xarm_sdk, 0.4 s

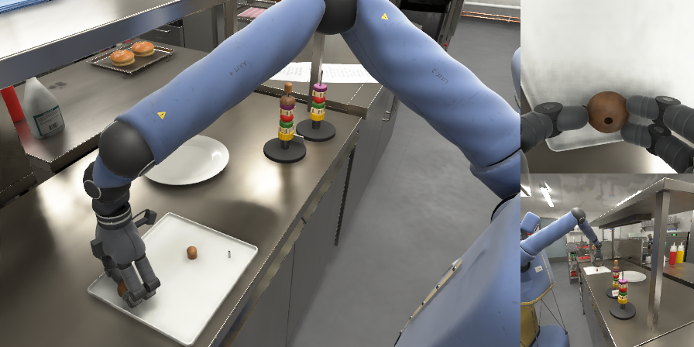R 605 393 886, -4 9 -100, -99 -10 3, 33, tips 0 -30 159, 15 27 160, -15 25 160. Base. Camera 55 542 1552, 59 -55 -59, -68 -74 1
arm.set_servo_cartesian([604.7, 393.5, 885.6, 178.0, 5.2, -84.5])
arm.set_gripper_position(187)
arm.move_thumb(0.0, -29.8, 158.5)
arm.move_index(15.2, 27.4, 160.1)
arm.move_middle(-15.2, 25.0, 159.5)
base.move(0.0, 0.0, 0.0)

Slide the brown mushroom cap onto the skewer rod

arm.set_servo_cartesian([607.7, 339.3, 934.1, 178.1, 5.2, -89.6])
arm.set_gripper_position(102)
arm.move_thumb(0.0, -26.3, 157.4)
arm.move_index(15.2, 23.4, 159.1)
arm.move_middle(-15.2, 22.0, 158.5)
base.move(0.1, 0.0, 0.0)
